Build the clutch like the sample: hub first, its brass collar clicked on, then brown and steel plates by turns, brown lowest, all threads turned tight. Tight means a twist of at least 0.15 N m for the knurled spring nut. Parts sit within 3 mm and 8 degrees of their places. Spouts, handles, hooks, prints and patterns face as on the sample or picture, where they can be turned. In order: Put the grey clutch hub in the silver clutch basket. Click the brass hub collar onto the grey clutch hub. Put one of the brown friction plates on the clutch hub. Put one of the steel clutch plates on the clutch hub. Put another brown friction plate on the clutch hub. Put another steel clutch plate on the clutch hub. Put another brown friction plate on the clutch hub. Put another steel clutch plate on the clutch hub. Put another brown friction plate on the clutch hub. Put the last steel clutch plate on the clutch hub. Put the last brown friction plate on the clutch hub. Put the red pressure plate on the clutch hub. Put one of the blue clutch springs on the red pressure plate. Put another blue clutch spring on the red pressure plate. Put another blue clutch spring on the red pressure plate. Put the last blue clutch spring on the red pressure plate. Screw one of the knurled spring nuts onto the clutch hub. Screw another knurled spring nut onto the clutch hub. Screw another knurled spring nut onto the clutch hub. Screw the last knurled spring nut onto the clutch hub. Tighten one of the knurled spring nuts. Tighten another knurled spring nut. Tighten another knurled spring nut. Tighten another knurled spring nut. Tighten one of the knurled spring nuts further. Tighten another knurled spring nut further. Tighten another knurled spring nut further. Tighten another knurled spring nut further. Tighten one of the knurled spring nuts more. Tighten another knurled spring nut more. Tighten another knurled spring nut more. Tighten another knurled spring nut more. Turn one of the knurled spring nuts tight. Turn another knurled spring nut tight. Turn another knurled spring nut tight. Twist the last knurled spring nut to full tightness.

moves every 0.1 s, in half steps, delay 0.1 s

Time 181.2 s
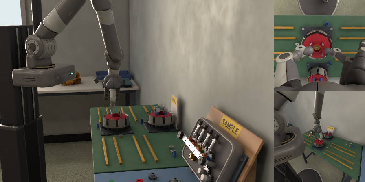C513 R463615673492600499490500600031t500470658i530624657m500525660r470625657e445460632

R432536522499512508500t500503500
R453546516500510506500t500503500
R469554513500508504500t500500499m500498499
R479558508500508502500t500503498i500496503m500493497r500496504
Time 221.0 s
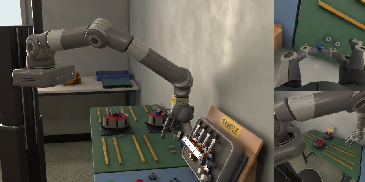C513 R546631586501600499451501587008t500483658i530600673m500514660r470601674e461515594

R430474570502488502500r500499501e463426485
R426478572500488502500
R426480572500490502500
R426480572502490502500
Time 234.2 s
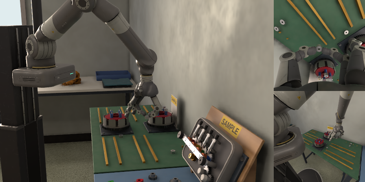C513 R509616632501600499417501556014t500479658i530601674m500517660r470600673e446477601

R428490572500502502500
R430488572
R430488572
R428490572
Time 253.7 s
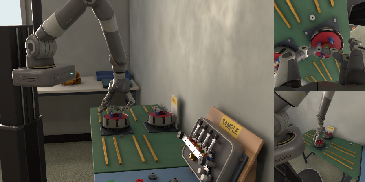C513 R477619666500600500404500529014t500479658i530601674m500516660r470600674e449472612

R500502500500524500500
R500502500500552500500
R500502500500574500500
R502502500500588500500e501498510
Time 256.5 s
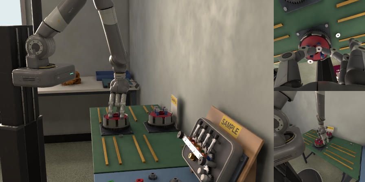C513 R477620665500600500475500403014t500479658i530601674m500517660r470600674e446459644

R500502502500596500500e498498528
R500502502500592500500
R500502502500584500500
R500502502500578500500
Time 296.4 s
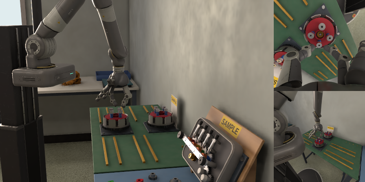C513 R475613677500600500413500549028t500473676i530624657m500524678r470625657e444458637

R500500502500488500500
hold
hold
hold
hold
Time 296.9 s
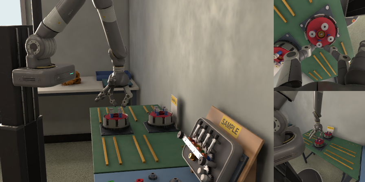C513 R475613677500600500409500541028t500473676i530624657m500524678r470625657e445459636

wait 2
R500504500
R498508500
R500514500
R500518500
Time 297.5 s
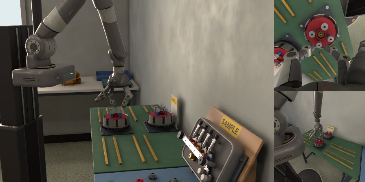C513 R475614677500600500409500541028t500473676i530624657m500524678r470625657e445459636

R500516500
R500512498
R500506500
R500502500
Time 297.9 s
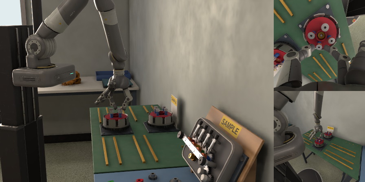C513 R475617677500600500409500541028t500473676i530624657m500524678r470625657e448461637

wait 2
Rt500504500m500496500
R500500500500502500500t500505500m500495500
Rm500495500
R500500500500508500500t500505500m500495500
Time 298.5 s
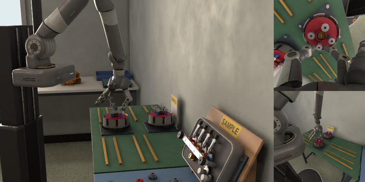C513 R475617677500600500409500542023t500476676i530624657m500522678r470625657e448462638

R498500500500532500500t500499500m500495500
R498500500500558500500t500503499i500499501m500495498r500499501
R500500500500584500500t500508497i500494505m500488495r500493506
R502498500500600500500t500515495i500493506m500482492
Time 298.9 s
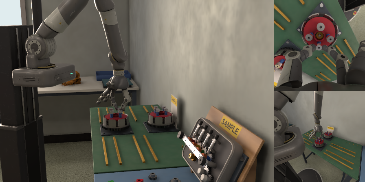C513 R475617677500600500422500562018t500477676i530624657m500518678r470625657e448461640

R502498500500608500500t500514494i500492506m500481491r500492506
R500498500500612500500t500515494i500492506m500480491r500492506
R500498502500614498500t500514495i500492506r500492506
R500498502500614498500i500492505r500492505
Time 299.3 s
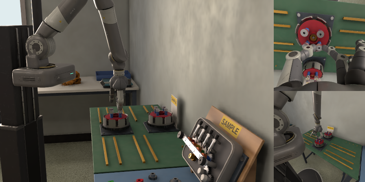C513 R475618677500600500492500600015t500479675i530615664m500517677r470616664e446459648

R500498500502612500500i500492505r500492505
R500498500502612500500i500492505r500492505
R500498500500612500500i500492505r500492505
R500498500500612500500i500492505r500492505
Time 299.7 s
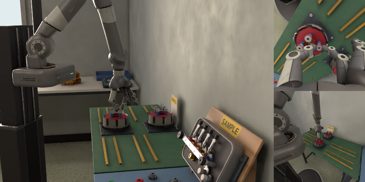C513 R475618677500600500572500569015t500479675i530606671m500517677r470606671e443457656

R500498500500612500500
R500498498500612500500
R500498500500614500500
R500498500500612500500
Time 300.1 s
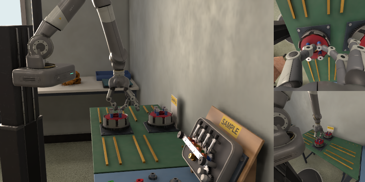C513 R475618677500600500599500489014t500479675i530598675m500517677r470598675e441456664

R498498498502612500500
R498498498502612500500
R498498500500612500500
R498498500500612500500
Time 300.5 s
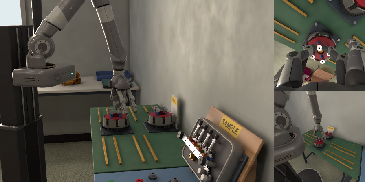C513 R475618677500600500555500416014t500479676i530598676m500517677r470598676e439456671

R498498500500612500500
R498500500500614500500
R498498500500614500500e487506537
R498498500500612500500
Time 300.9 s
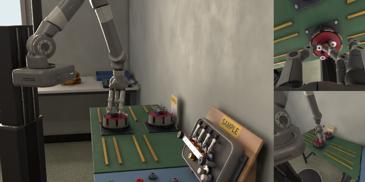C513 R475618677500600500470500405014t500479675i530598676m500517677r470598676e436458681

R498500500500612500500
R498498500500612500500
R498498500500612500500
R498500500500612500500
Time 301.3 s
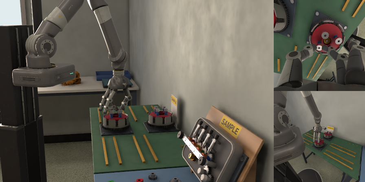C513 R475618677500600500408500462014t500479676i530598676m500517677r470598676e432460690

R498500502500612500500
R498500500500610500500
R498500500500596500500e473536562
R498500500500574500500e463552581
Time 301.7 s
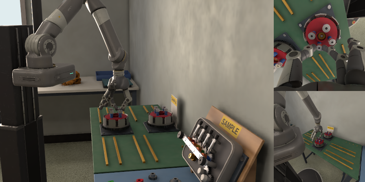C513 R475618677500600500411500546014t500479676i530598676m500517677r470598676e428465703

R500500500500542500500e471544563
hold
R500498500500500500500
hold
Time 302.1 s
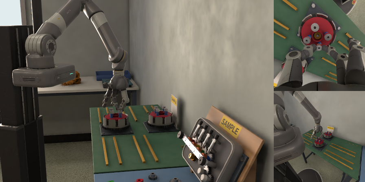C513 R475618677500600500434500575014t500479676i530598676m500517677r470598676e423473714

hold
hold
hold
R498500500500504500500t500508497m500489496e493510515
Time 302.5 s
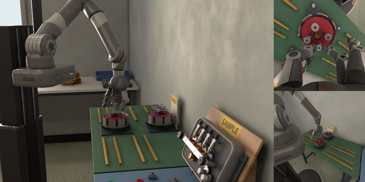C513 R475618677500600500433500574014t500479676i530598676m500517677r470598676e422473714

R500498500500508500500t500501500m500499500e488520525
R500498500500506500500t500499500m500501500e488518523
R500498500500504500500t500497500m500502500e489514517
R500494500t500497499m500503499e489510513
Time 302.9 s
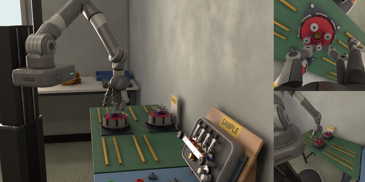C513 R475617677500600500436500577018t500478676i530598676m500519678r470598676e421477718

R500490500500492500500t500495500i500506497m500506500r500506497e487508513
R498488498500468500500i500515491r500515491e489498507
R498486498500440500500t500497500i500515491r500519487
R500486498500412500500i500513491m500502500r500517488
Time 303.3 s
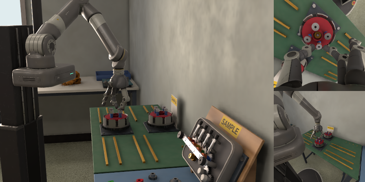C513 R475615677500600500429500570027t500474676i530604672m500524678r470604672e418478720

R500486498500394500500i500510492r500512490
R500492498500386500500i500505496m500501500r500507494
R498498496500384500500i500507495r500503497
R498500494500386500500r500503497
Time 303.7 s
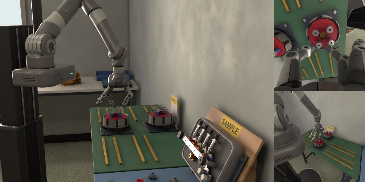C513 R475613677500600500401500512030t500472676i530615665m500525678r470621661e421468710

R495498492500386498500i500507494r500505495
R493498491500386500500t500503499i500503497m500495499r500504496
R493500489500386500500t500500501i500503497m500500501r500506495
R493500487500386500500t500504499i500499500m500494498r500504496
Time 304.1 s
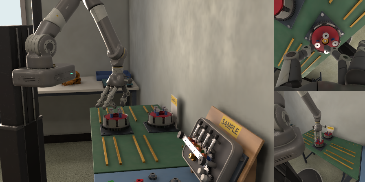C513 R474613675500600500437500423029t500473676i530623659m500525678r470619662e425460697

R491500485500386500500t500500501i500502498m500501500r500505496
R489498485500386500500r500504496
R489498485500386500500t500499500
R489500485500386500500r500505496
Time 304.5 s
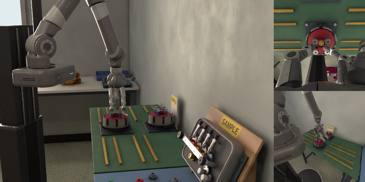C513 R472613672500600500521500402026t500474676i530624657m500523677r470621660e430455683

R489500485500386500500
R489500485500386500500r500503497
R489500485498386502500
R489500485498386500500
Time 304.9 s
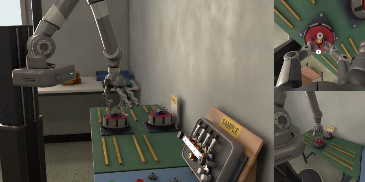C513 R469613669501600500589499455027t500473676i530624657m500524678r470625657e432452671

R489500487500388500500
R491500487500388502500
R491500487500386502500
R493500491500386500500
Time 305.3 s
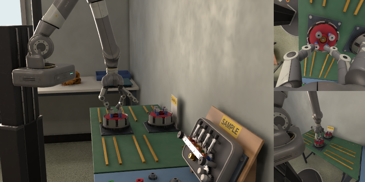C513 R467613666500600500591500541028t500473676i530624657m500524678r470625656e434451661

R493498493500386500500
R496498494500388500500
R498500496500388500500
R498502498500386500500e504502476
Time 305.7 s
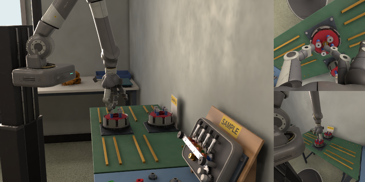C513 R466613664500600500526500597028t500473676i530624657m500524678r470625656e435450652

R498502500500386500500
R498506500498386500500
R500512498500390500500
R500518500500406500500
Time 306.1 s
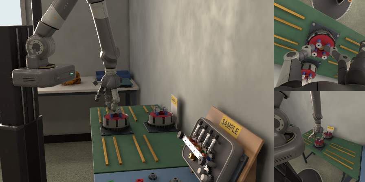C513 R465614664500600500441500581028t500473676i530624657m500524678r470625656e436451647

R502520500500428498500
R500514500500462500500
R500504500500490500500
hold
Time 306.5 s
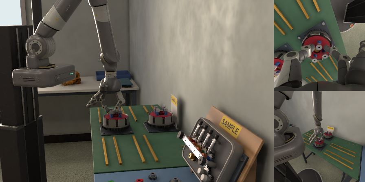C513 R465617664500600500407500537028t500473676i530624657m500524678r470625656e440455643

hold
Rt500504500m500493500
R498498500500502500500m500491500
Rt500504500m500496500
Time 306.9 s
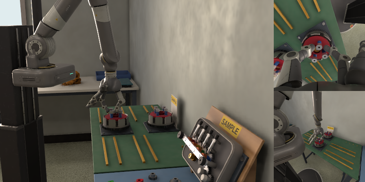C513 R465617664500600500407500537026t500474676i530624657m500523678r470625656e440455643

R498500500500508500500t500504500m500496500
R500500500500532500500t500502499m500497499r500499501
R500500500500560500500t500507498i500496504m500489496r500495505
R500500500500588500500t500512495i500493506m500481492r500493506
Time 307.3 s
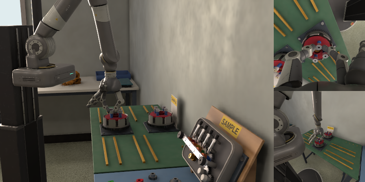C513 R465617664500600500412500548018t500477676i530624657m500518678r470625657e440454645

R500500500500606500500t500513495i500493506m500479491r500493506
R500500500500612500500t500514495i500492506r500492506
R500500500500614500500i500492506r500492506
R500500498500614500500i500492506r500492506
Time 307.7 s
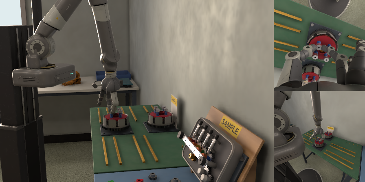C513 R465617664500600500470500595015t500478675i530617663m500516677r470617664e439454651

R498500498502614500500i500492505r500492505
R498500500502614500500i500492505r500492505
R498500500500614502500i500492505r500493504
R498500500500614502500i500492505r500493504
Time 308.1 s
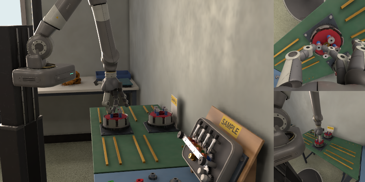C513 R466617664501600500555500583014t500478675i530607670m500516677r470607671e438453657

R498500500500614500500
R498500500500614500500
R498500500500614500500r500497501
R498500502500614500500
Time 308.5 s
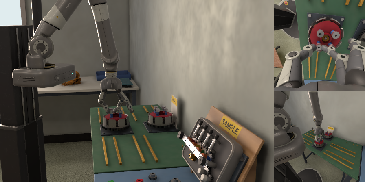C513 R466617664500600500600500509015t500478675i530599675m500516677r470600674e437453663

R498500502500614500500r500497501e493504539
R498500502502614500500r500496501
R498500502502614500500
R498500502500614500500e488508551
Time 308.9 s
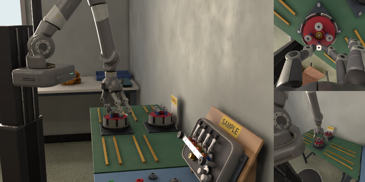C513 R465617664500600500570500428015t500479675i530599675m500516677r470596676e436454670

R498500502500612500500
R498500502500614500500
R500500502500614500500
R500500502500614500500
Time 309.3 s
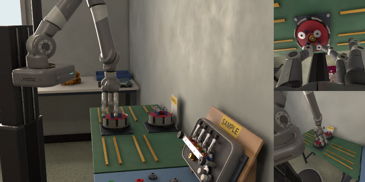C513 R465617664500600500488500401014t500479675i530599675m500517677r470594676e433456681

R500500502500614500500
R500500502500614500500
R500500500500614500500
R500500500500612500500
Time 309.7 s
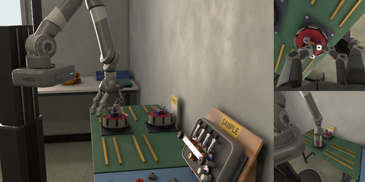C513 R465617664500600500416500446014t500479675i530599675m500517677r470594676e430460693

R500500500500610500500
R500500500500606500500
R500500500500604500500
R500500500500592500500
